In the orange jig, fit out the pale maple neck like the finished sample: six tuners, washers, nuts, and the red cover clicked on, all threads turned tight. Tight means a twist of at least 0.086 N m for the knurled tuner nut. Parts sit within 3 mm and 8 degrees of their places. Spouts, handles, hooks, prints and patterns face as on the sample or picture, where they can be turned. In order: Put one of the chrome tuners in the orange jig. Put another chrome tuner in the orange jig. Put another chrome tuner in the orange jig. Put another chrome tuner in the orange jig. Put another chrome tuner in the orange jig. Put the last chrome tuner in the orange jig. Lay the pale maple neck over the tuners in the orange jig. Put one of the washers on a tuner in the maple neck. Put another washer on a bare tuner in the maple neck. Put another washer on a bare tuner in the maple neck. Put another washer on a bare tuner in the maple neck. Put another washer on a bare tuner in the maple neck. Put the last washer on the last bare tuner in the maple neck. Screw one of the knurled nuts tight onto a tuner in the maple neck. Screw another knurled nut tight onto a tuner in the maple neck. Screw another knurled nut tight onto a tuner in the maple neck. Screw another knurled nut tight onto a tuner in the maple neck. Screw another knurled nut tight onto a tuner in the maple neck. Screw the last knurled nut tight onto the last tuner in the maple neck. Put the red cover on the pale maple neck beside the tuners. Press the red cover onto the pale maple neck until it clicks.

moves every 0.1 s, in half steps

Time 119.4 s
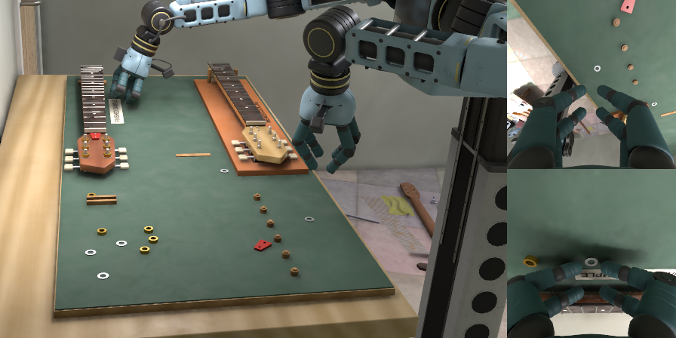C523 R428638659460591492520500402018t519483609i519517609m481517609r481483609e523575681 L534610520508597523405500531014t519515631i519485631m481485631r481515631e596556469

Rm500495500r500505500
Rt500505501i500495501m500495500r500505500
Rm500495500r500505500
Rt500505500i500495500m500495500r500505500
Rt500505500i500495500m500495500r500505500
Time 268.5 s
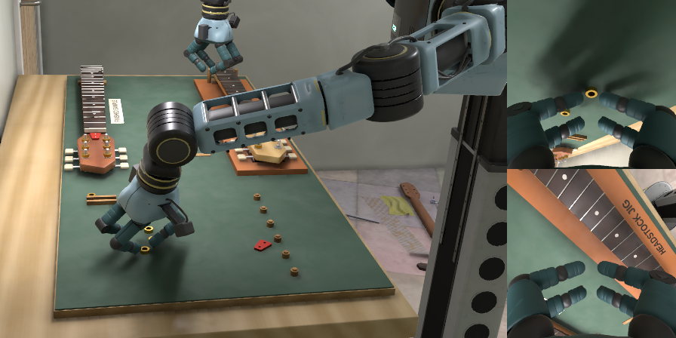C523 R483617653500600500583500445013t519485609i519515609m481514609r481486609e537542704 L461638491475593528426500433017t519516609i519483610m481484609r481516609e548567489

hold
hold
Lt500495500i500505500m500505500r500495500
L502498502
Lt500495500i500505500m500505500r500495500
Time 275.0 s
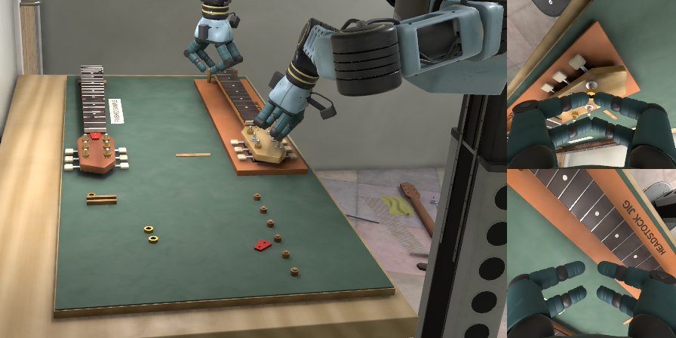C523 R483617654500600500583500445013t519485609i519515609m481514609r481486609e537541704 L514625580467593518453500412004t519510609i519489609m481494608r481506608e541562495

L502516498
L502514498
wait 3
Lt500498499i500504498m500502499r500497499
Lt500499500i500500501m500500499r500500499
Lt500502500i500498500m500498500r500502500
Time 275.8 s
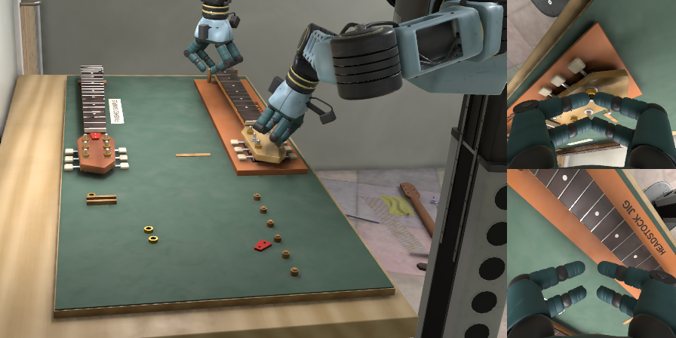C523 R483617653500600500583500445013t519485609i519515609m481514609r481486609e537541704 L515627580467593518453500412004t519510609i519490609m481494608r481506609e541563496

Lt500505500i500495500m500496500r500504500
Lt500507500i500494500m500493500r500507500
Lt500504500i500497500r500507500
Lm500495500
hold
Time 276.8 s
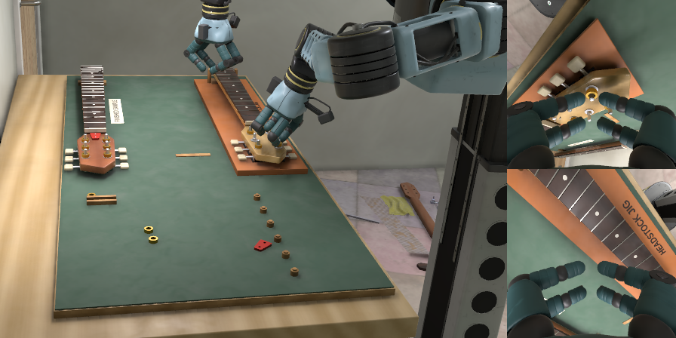C523 R483617654500600500583500445013t519485609i519515609m481514609r481486609e537541704 L514628581467593517452499412015t519516609i519485609m481485609r481515609e541563496

hold
Lt500495499i500505500m500504500r500495500
hold
Lt500495500i500505500m500504500
Lt500495500i500505500m500504500r500495500
Lt500501500i500499500m500504500r500495500
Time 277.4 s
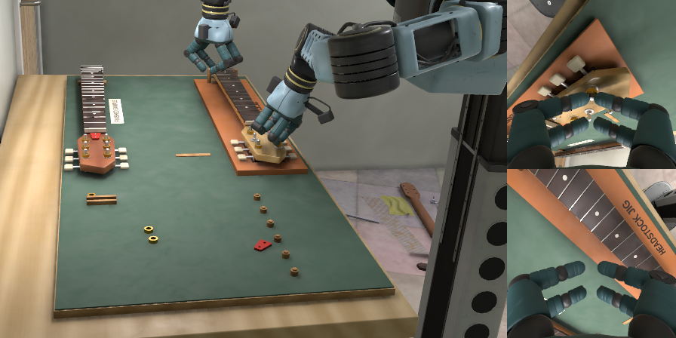C523 R483617653500600500583500445013t519485609i519515609m481514609r481486609e537541704 L514628581467593517452499412004t519510609i519490609m481489608r481510609e541563496

Li500499500m500504501
Lm500504501r500496501
Lt500499500i500501500m500500499r500500499
Lt500497499i500504498m500502498r500498498
Li500503498
hold
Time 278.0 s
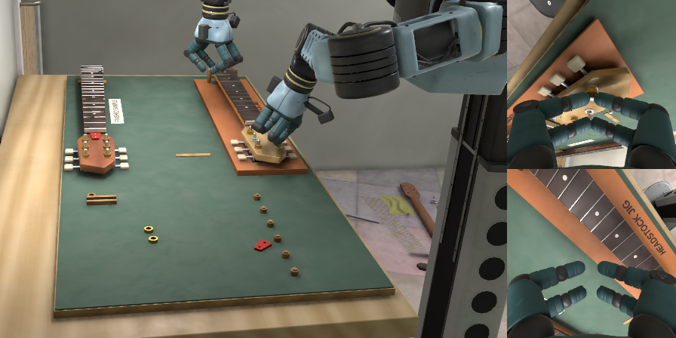C523 R483617654500600500583500445013t519485609i519515609m481514609r481486609e537541704 L514628581467593517452499412004t519510609i519490609m481493608r481506608e541563497

Li500503498
Lr500498498
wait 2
L505500503500530500500t500498499i500504498m500502498r500497498
L509500508500562500500m500503498e512484480
L514500509500602500500e518472473
L518500510500628498500t500497499i500504498m500503498r500497498
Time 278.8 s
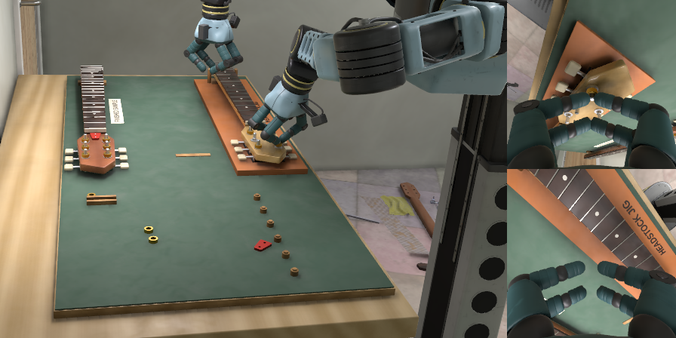C523 R483617654500600500583500445013t519485609i519515609m481514609r481486609e537541704 L515628582476593527423499437004t519510608i519491608m481493608r481506608e542561494

L521500508502644498500t500496498i500505497m500504497r500496497
L524500505502650498500i500506497m500505497r500495497
L524500501504652501500t500496497i500507495m500505496r500494496
L525500497502652500500t500495497i500508495m500506496
L522500490502652498500
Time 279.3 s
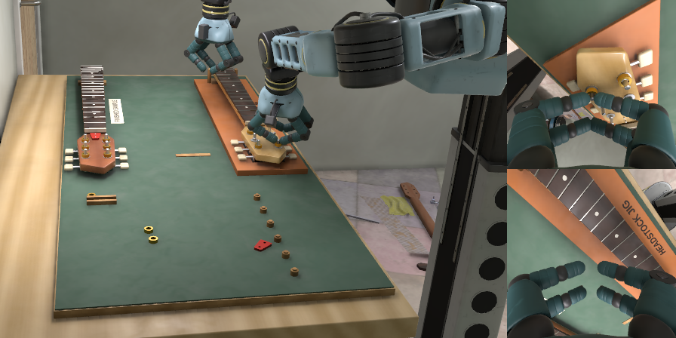C523 R483617653500600500583500445013t519485609i519515609m481514609r481486609e537541704 L521628583513593533407500538004t519510609i519491609m481494608r481505608e542559495

L521500488502652498500r500494496
L518500483500654498500
L514500480500654498500
L511500478500654498500e461496572
L505500476500652498500e465490571
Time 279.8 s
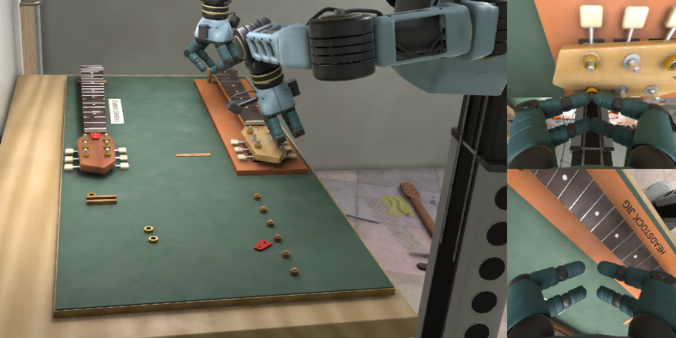C523 R483617653500600500583500445013t519485609i519515609m481514609r481486609e537541704 L524628579537593503492500600004t519510609i519490609m481494608r481505608e534560507

L500500478500652500500
L496500479498654500500
L490500480498654500500
L485500483498654500500
L482500488498654500500
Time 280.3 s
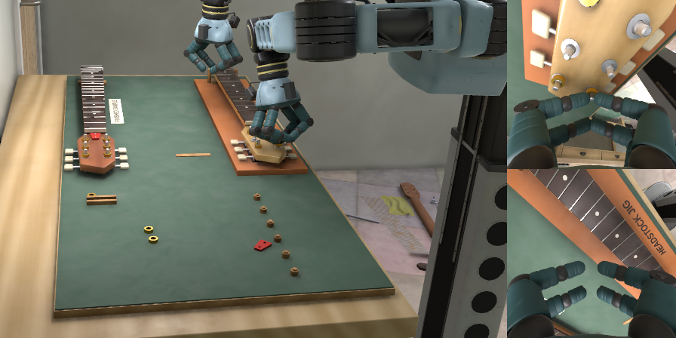C523 R483617654500600500583500445013t519485609i519515609m481514609r481486609e537542704 L521628574520593469585499552004t519510609i519490609m481494608r481505608e529557518

L481500492498654500500
L480500498498654500500e497468514
L479500502500652500500e502460500
L480500506500652502500e506462483
L483500511500650502500
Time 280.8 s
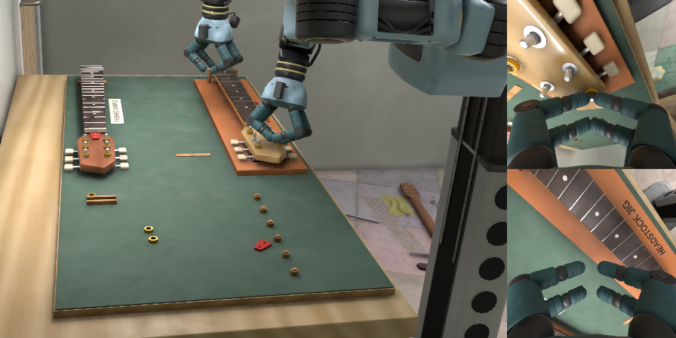C523 R483617654500600500583500445013t519485609i519515609m481514609r481486609e537542704 L516628574481593468585500448004t519510609i519490609m481494608r481505608e529551520

L487500512500634502500
L491500513498610500500t500496497i500506496m500505497r500495497
L496500507498570500500t500499499i500502499m500502499r500498499
L499498504t500501500i500499500m500499500r500501500
Lt500503500i500496500m500497500r500503500
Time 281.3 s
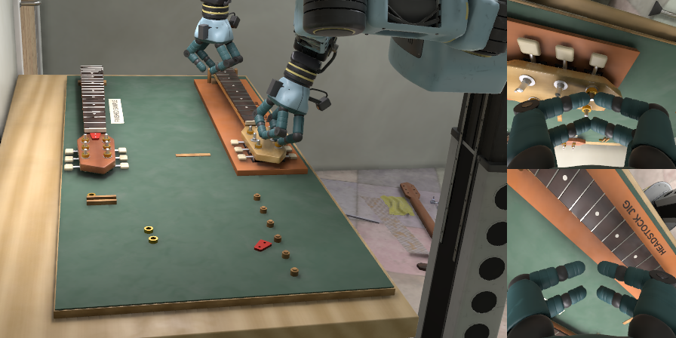C523 R483617654500600500583500445013t519485609i519515609m481514609r481486609e537541704 L514628576466593484540499408005t519511609i519490609m481492609r481506608e531546515

Lt500505500i500495500m500495499r500505499
Lm500495499r500505499
L502500498t500501500m500496500r500506500
Lm500497501r500505501
hold
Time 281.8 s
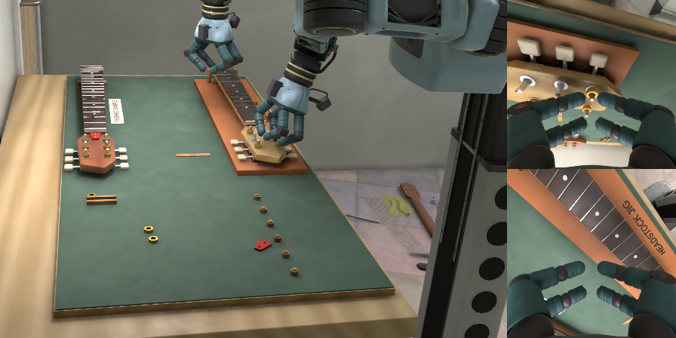C523 R483617654500600500583500445013t519485609i519515609m481514609r481486609e537541704 L514628576466593484540499408013t519514609i519485609m481487608r481513608e531546515

hold
L505498495502472500500
L508498489502438500500
L513496486500398500500
L515496485500372500500
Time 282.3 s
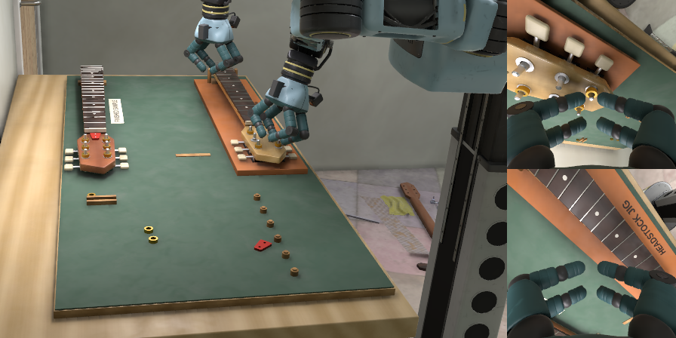C523 R483617653500600500583500445013t519485609i519515609m481514609r481486609e537541704 L515627574474593474571500429013t519514609i519485609m481486609r481514609e530548517

L521496488500358500500
L522496490500352502500
L526498495498350502500
L527498499498348500500
L525500505500348500500
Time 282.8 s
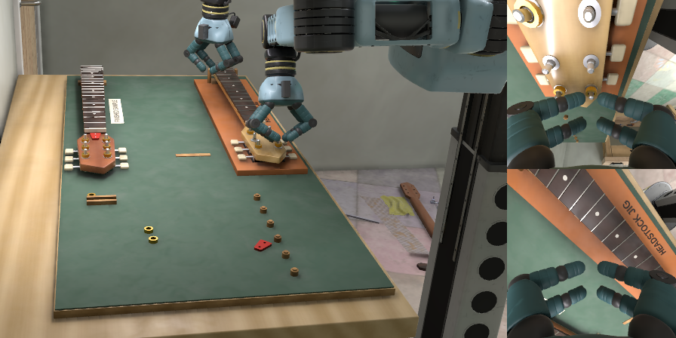C523 R483617654500600500583500445013t519485609i519515609m481514609r481486609e537541704 L520627573511593464596500529013t519514609i519485609m481486609r481514609e528555521

L523498509500348500500e507520475
L520500512500348502500t500501500
L515498517500348500500
L510498520500348500500
L506500522500348500500
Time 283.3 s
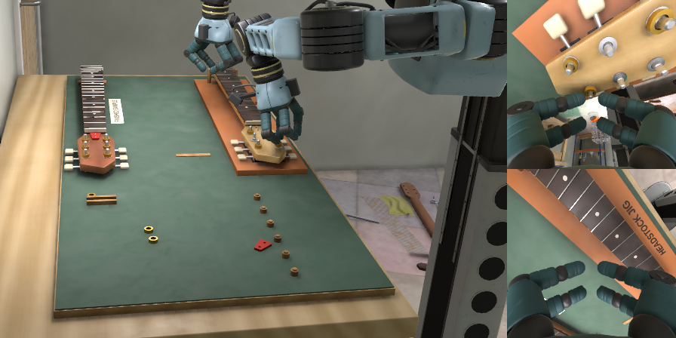C523 R483617654500600500583500445013t519485609i519515609m481514609r481486609e537542704 L524627578537593493517500598013t519515609i519485609m481486609r481514609e531559513

L502500521500348500500
L496498520500348500500
L491498516500348500500
L487498516500348500500e539492440
L485500513502348500500e537488448
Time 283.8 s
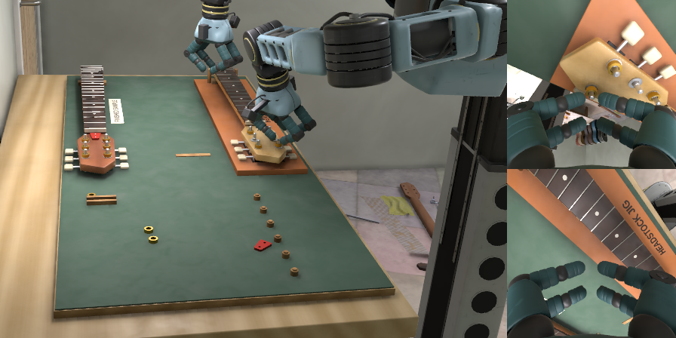C523 R483617653500600500583500445013t519485609i519515609m481514609r481486609e537542704 L522627582522593529420500560014t519515609i519485609m481486609r481514609e538560499

L482500509502348500500
L481500504502348500500
L480500500502348500500
L480500496502348500500
L481502492502352500500
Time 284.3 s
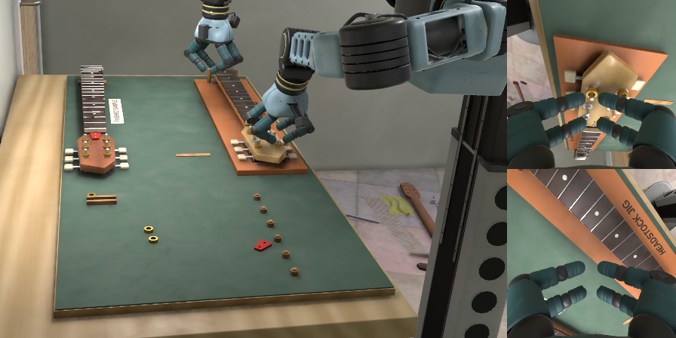C523 R483617653500600500583500445013t519485609i519515609m481514609r481486609e537542704 L517628583484593532410500456014t519515609i519485609m481486609r481514609e543559492

L484500489502368500500e483516523
L488500489502390502500t500495500i500505500m500505500r500496500e481518525
L494500491502428502500e485512522
L499500496t500495500i500505500r500495500e491508513
Lt500495500i500505500m500505500r500495500e495498505
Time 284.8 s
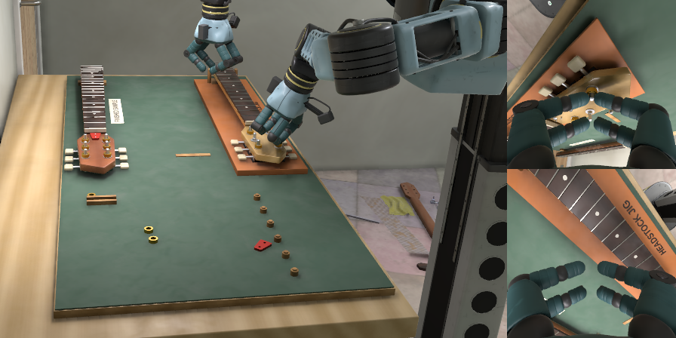C523 R483617654500600500583500445013t519485609i519515609m481514609r481486609e537541704 L514628581467593518451500413004t519510609i519490609m481491609r481510609e540562496

Lt500500501i500505500m500505500
Lt500501500i500500499r500496501
Lt500498498i500502498m500500499r500499499
Lt500495497i500504496m500503497r500497497
Lt500494496i500508495m500506495r500494495
Lt500494496i500509494m500506495r500494495
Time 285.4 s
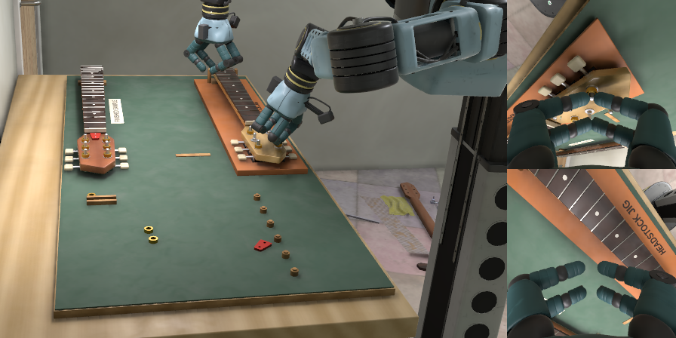C523 R483617653500600500583500445013t519485609i519515609m481514609r481486609e537542704 L514628581467593518451500413004t519510609i519490609m481495607r481506607e540561497

hold
hold
L505500503500528500500
L509500506500562500500
L514500509500602500500
L518500510500628500500
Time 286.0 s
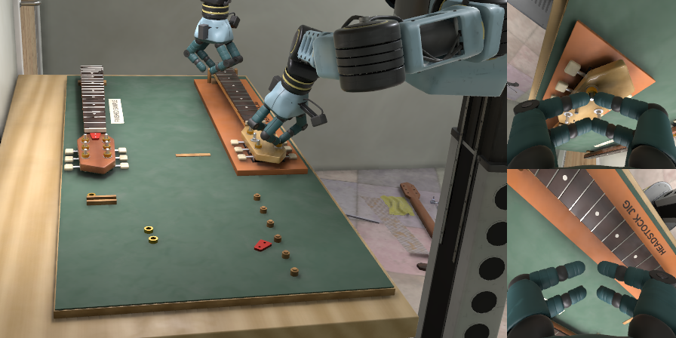C523 R483617654500600500583500445013t519485609i519515609m481514609r481486609e537542704 L515628582477593528423500437004t519510609i519490609m481495607r481506607e542560494

L523500509500644500500e508482489
L524500505502650500500e497486504
L524500501502652498500
L525500497502652498500
L522500490502652498500
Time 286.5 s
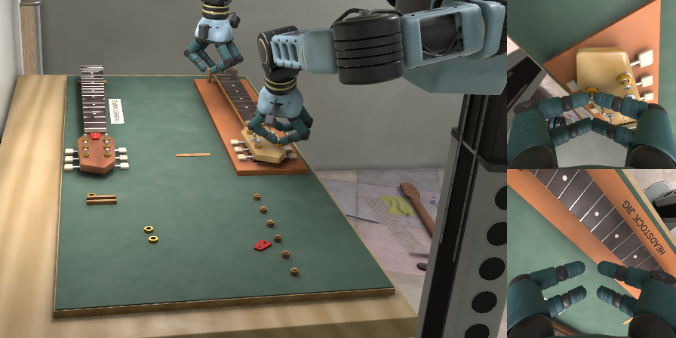C523 R483617653500600500583500445013t519485609i519515609m481514609r481486609e537541704 L521628583514593533407500538004t519510609i519490609m481495607r481506607e541558495

L521500486502652498500
L518500483502654498500
L514500480500654498500
L509500477500654498500
L505500476500654500500e465492572
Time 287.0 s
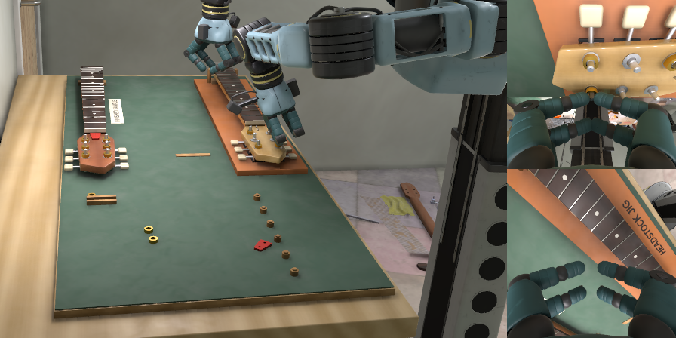C523 R483617653500600500583500445013t519485609i519515609m481514609r481486609e537541704 L524628579537593503492500600004t519510609i519490609m481495607r481506607e534560507

L498500477500652500500e470484569
L494500478500652500500
L490500480498652500500
L487500483498654500500
L482500488498654500500
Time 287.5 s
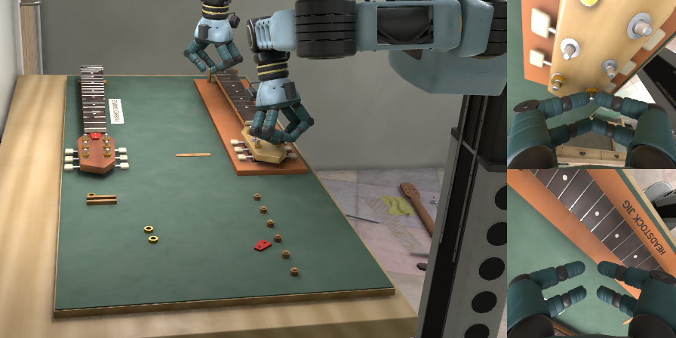C523 R483617654500600500583500445013t519485609i519515609m481514609r481486609e537541704 L522628573520593469585500553004t519510609i519490609m481495607r481506607e529556519

L479500492500654500500
L478500498500654500500
L479500502500654502500
L480500508500654502500
L483500511500650502500
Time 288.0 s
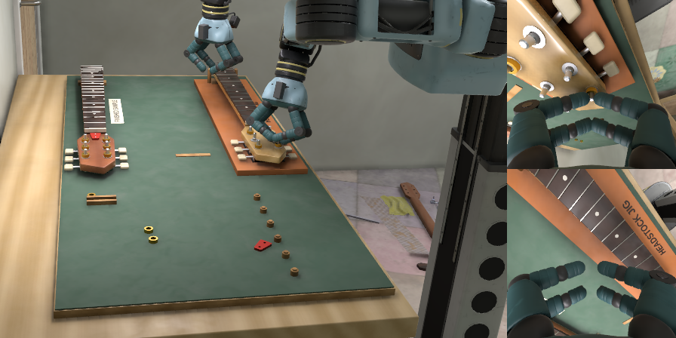C523 R483617654500600500583500445013t519485609i519515609m481514609r481486609e537542704 L516628574481593469585500447004t519510609i519490609m481495607r481506607e529551520

L487500514498632500500
L491500513498610500500t500495497i500507495m500504497r500496497
L496500509498570500500t500498499i500502499m500501499r500499499
Lt500501500i500499500m500499500r500501500
Lt500504500i500497500m500497500r500503500
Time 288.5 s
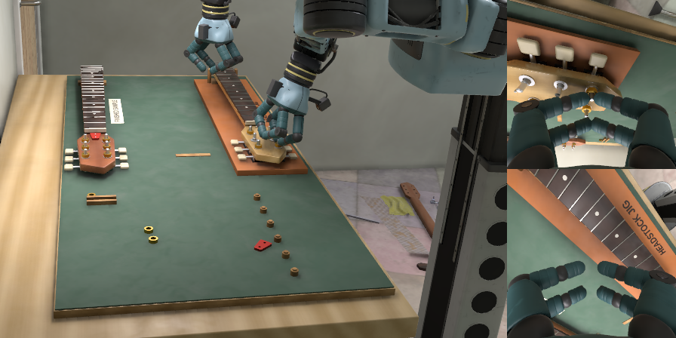C523 R483617654500600500583500445013t519485609i519515609m481514609r481486609e537542704 L514628576466593485540499408005t519511609i519490609m481493608r481507608e531547515

Lt500505500i500495500m500496500r500504500
L502500498i500496500m500494500r500505500
Lt500501500r500505501
Lm500496501
hold
Lm500498501
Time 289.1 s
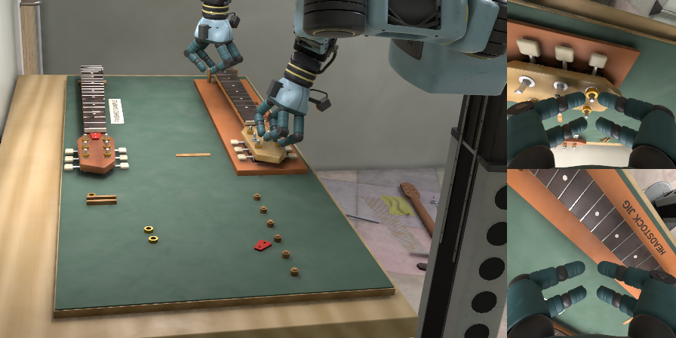C523 R483617654500600500583500445013t519485609i519515609m481514609r481486609e537542704 L514628576466593484540499408013t519514609i519485609m481486609r481514608e531547514

Lr500501501
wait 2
L503498495502472500500
L506498489502440500500
L513496486500398500500e487516532
L517496485500372500500
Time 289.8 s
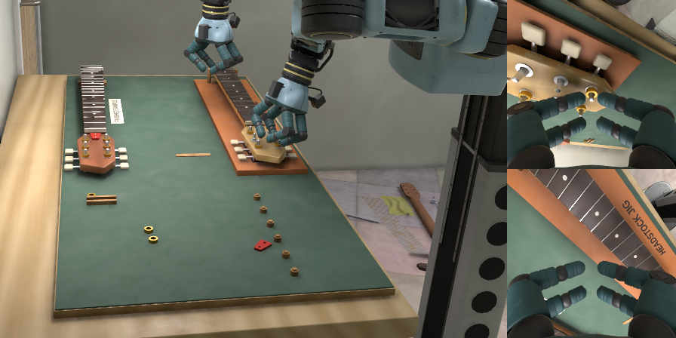C523 R483617653500600500583500445013t519485609i519515609m481514609r481486609e537541704 L515628575472593477563500423013t519514609i519485609m481486609r481514609e530548517

L521496488498356502500
L524496491500350502500
L526498495500350502500
L525498499500350502500
L524500505500350500500
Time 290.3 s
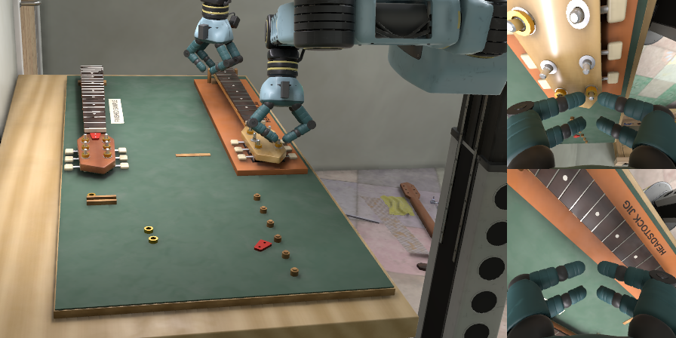C523 R483617654500600500583500445013t519485609i519515609m481514609r481486609e537541704 L520627573507593464598500518013t519514609i519485609m481486609r481514609e528554521

L523500509500348500500
L520500514500348500500e511520466
L517500516500348500500e515512456
L510498520500348500500
L506498522500348500500
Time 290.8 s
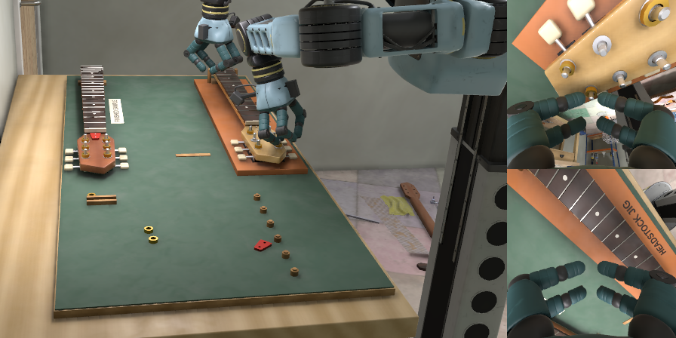C523 R483617654500600500583500445013t519485609i519515609m481514609r481486609e537542704 L524627577535593489528500596013t519514609i519485609m481486609r481514609e531558513

L500498520500348500500
L496498520500348500500
L492498519500348500500
L489500516502348500500
L485500513502348500500
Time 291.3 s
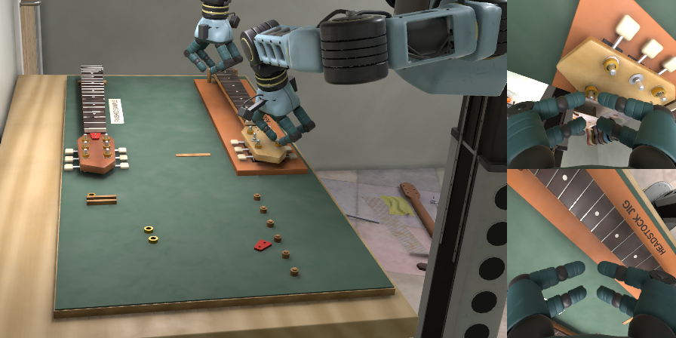C523 R483617653500600500583500445013t519485609i519515609m481514609r481486609e537542704 L522627582525593526427500569013t519514609i519485609m481486609r481514609e538560499

L480498508502348500500e534484454
L479498504502348500500e525484468
L480500500502348500500e514490482
L481502494502348500500e502504498
L482502490502352500500e491516513
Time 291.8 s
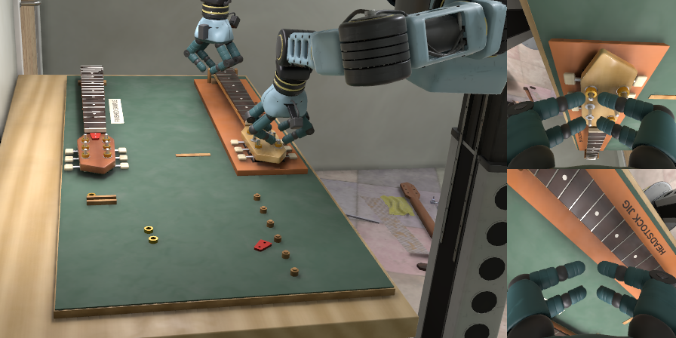C523 R483617653500600500583500445013t519485609i519515609m481514609r481486609e537541704 L517628583487593534406499467013t519514609i519485609m481486609r481514609e543558493

L484500489502366500500e483520521
L488500489502390500500t500495500i500505500m500505500r500495500e480520527
L493500493502428502500e483510521
Lt500495500i500505500m500505500r500495500e491508513
Lt500495500i500505500m500505500r500495500
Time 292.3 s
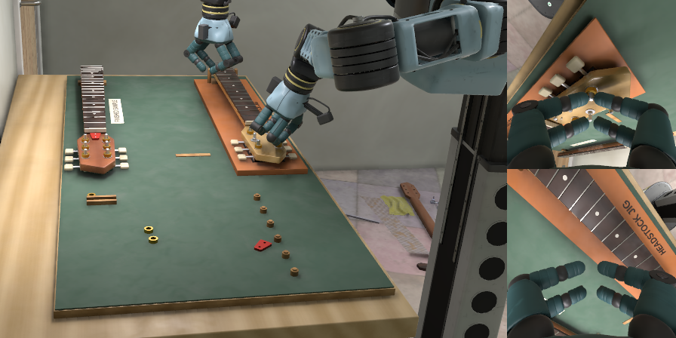C523 R483617654500600500583500445013t519485609i519515609m481514609r481486609e537541704 L514628581467593518451500413005t519510609i519489609m481490609r481510609e540561497

Lt500496500i500505500m500505501r500495500
Lt500500499i500500499m500505500r500495500
Lt500497497i500504496m500501498r500498498
Lt500495495i500507494m500504495r500496495
Lt500494495i500509493m500506493r500494493
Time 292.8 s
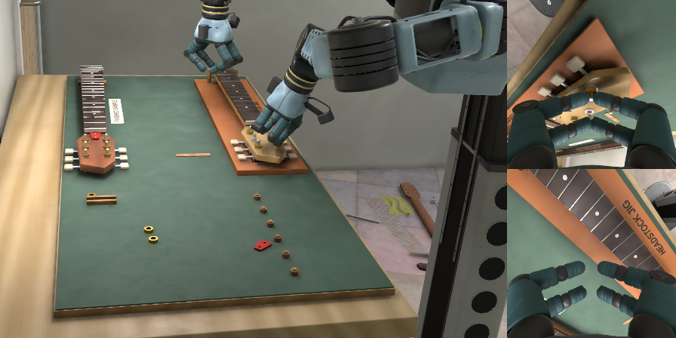C523 R483617653500600500583500445013t519485609i519515609m481514609r481486609e537541704 L514628581467593518451499413004t519510609i519489609m481494607r481505607e540561497

Li500509494m500506495
Lr500495496
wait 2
L505500503500528500500
L509500506500562500500
L514502509500602498500e517476477
L518502510500628500500
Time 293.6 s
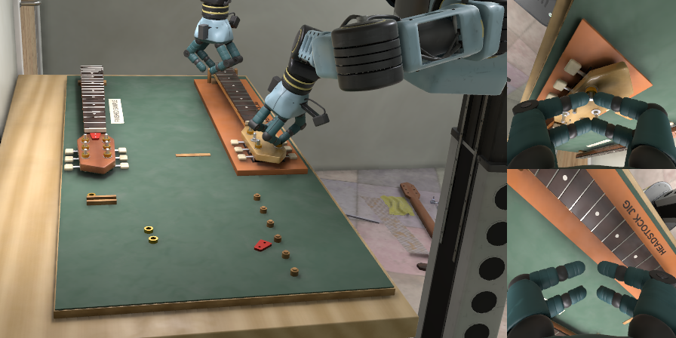C523 R483617654500600500583500445013t519485609i519515609m481514609r481486609e537542704 L515628582474593526429500430004t519510609i519489609m481494607r481505607e542559494

L523500509500644500500
L524500505502650500500
L525500499502652498500
L526500495502652498500
L522500490502652498500
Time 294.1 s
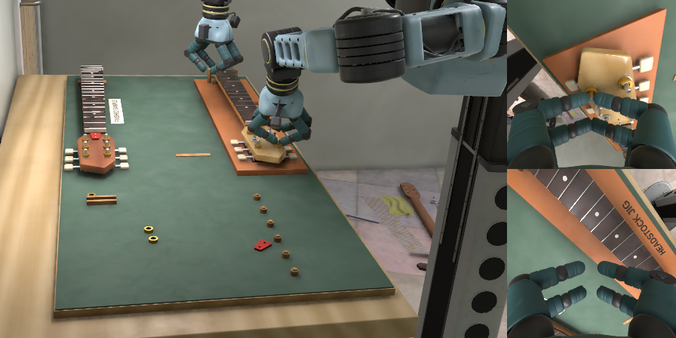C523 R483617654500600500583500445013t519485609i519515609m481514609r481486609e537542704 L520628583510593534404500527004t519510609i519489609m481494607r481505607e541558495

L521500486502654498500
L518500483502654498500
L515500478502654498500e459502571
L509500477500652498500
L505500476500652498500
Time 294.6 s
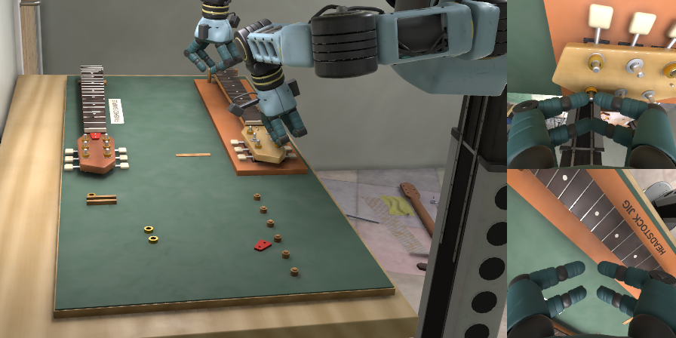C523 R483617653500600500583500445013t519485609i519515609m481514609r481486609e537541704 L524628579536593507481500598004t519510609i519489609m481494607r481505607e534559507

L498500477500652500500
L494500478500654500500
L490500480498654500500
L485500483498654500500e484476548
L482500488498652500500
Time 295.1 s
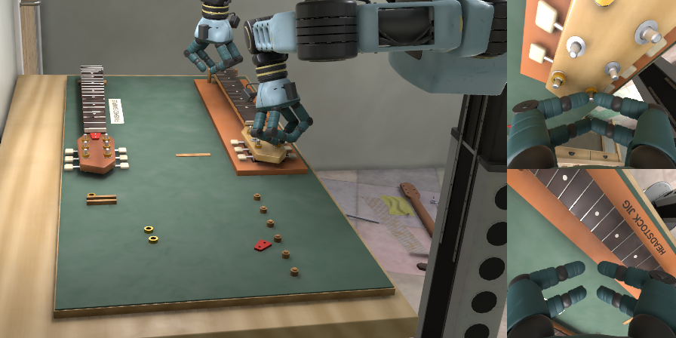C523 R483617653500600500583500445013t519485609i519515609m481514609r481486609e537541704 L522628574523593471579500561004t519510609i519489609m481494607r481505607e529557519

L479500492500652500500
L478500498500652500500
L479500502500654500500
L480500508500654502500
L481500513500650502500
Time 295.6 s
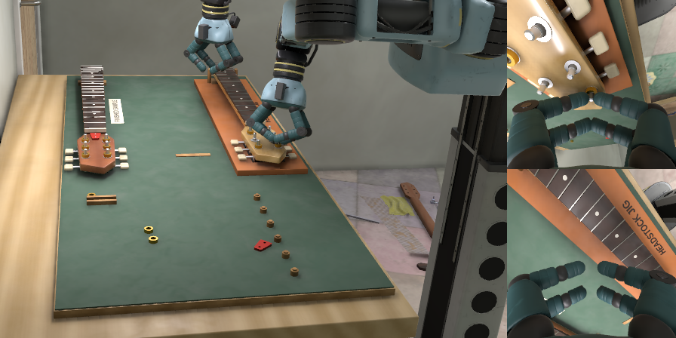C523 R483617654500600500583500445013t519485609i519515609m481514609r481486609e537542704 L516628573485593467590500457004t519510609i519489609m481494607r481505607e529550520

L487500514500634502500
L491500513498610500500t500495497i500507495m500504497r500496497
L496500509498570500500t500498499i500502499m500501499r500499499
Lt500501500i500499500m500499500r500501500
Lt500504500i500496500m500497500r500503500
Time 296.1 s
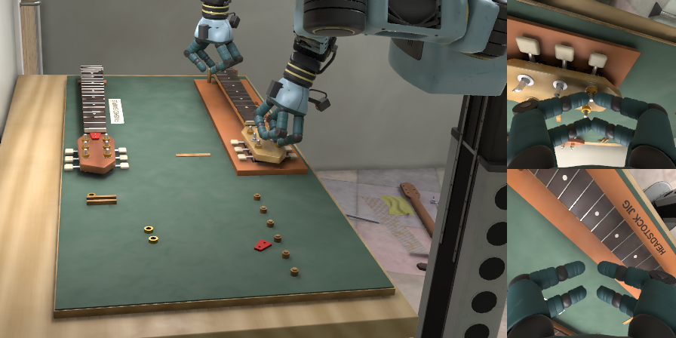C523 R483617653500600500583500445013t519485609i519515609m481514609r481486609e537542704 L514628576466593484540499408005t519510609i519489609m481493607r481506608e531546515

Lt500505500i500495500m500496500r500504500
L502500498i500497500m500495500r500505500
Lr500505500
hold
Lm500498500
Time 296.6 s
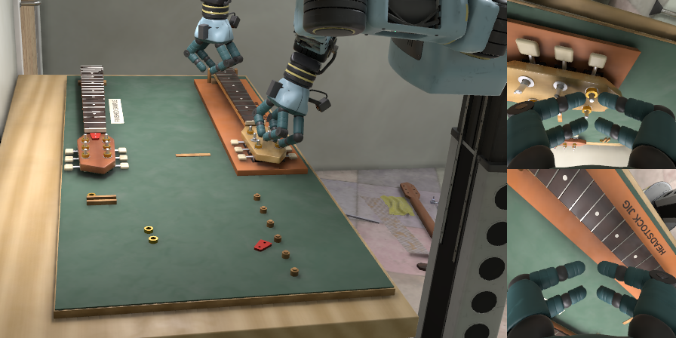C523 R483617654500600500583500445013t519485609i519515609m481514609r481486609e537542704 L514628576466593485539499408013t519515609i519486609m481488608r481513608e531546515

hold
Li500499500
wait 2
L505498495500472500500i500499501
L508498491500438500500
L513496488502398500500
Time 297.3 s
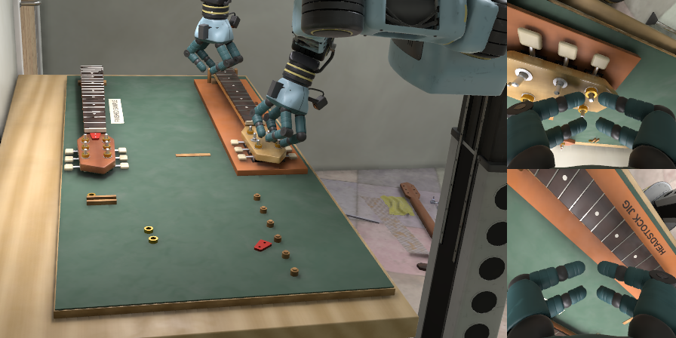C523 R483617653500600500583500445013t519485609i519515609m481514609r481486609e537542704 L514628575470593478557499418014t519515609i519485609m481487608r481513608e530547516

L517496487500372502500i500501500m500499501r500501501
L521496488500358502500
L524498491500352502500e492530519
Re496500497 L526498495500350500500e496526509
L525498499500348500500
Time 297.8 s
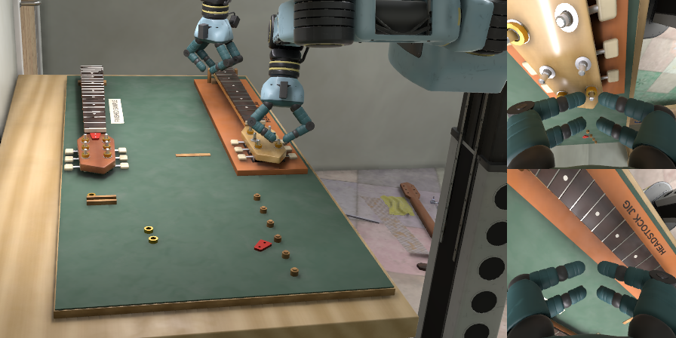C523 R483617654500600500583500445013t519485609i519515609m481514609r481486609e537541704 L519628573503593463600500507013t519515609i519486609m481486608r481514609e528553521

L524500503500348500500
L523498509500348500500
L520500512500348500500
L517500518500348500500
L511500518498348500500
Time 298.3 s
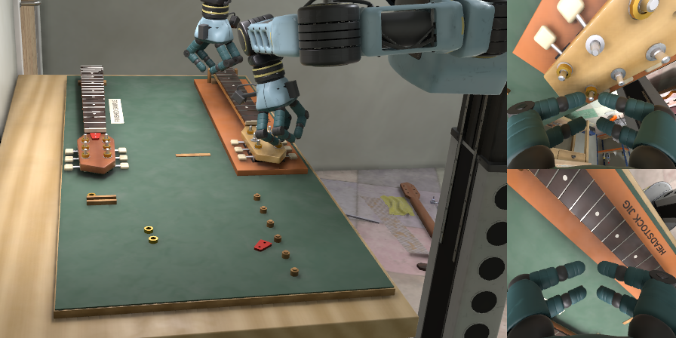C523 R483617654500600500583500445013t519485609i519515609m481514609r481486609e537542704 L524628576534593486538500592013t519515609i519486609m481486608r481514609e530558515

L506498522498350500500e527510438
L500498520500350500500e532502433
L496498522500348500500e534496433
L492500519500348500500
L487500516500348500500
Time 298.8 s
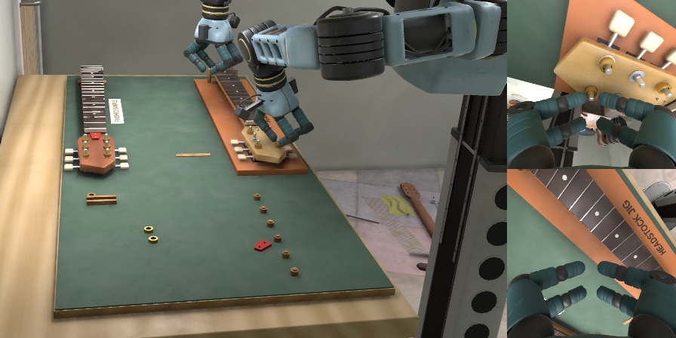C523 R483617654500600500583500445013t519485609i519515609m481514609r481486609e537542704 L523628582528593523435500576013t519515609i519486609m481486609r481514609e536559502

L483498511502348500500
L480498508502348500500
L481498504502348500500
L480500500502348500500
L480500496502348500500
